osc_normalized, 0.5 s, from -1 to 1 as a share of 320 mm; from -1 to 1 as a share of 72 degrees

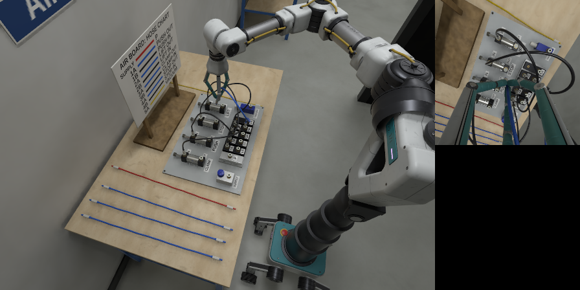R 570 -319 1071, 0 0 -100, -99 11 0, 2, tips 0 -7 200, 4 2 199, -8 6 200. Base. Camera 330 417 1841, 18 -53 -83, -95 -31 -1

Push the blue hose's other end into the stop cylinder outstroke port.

[0.001, 0.000, -0.004, 0.000, 0.000, 0.000, 1.00, 0.000, 0.000, 0.000, 0.000, 0.000, 0.000, 0.003, -0.002, -0.003, 0.000, 0.000, 0.000]
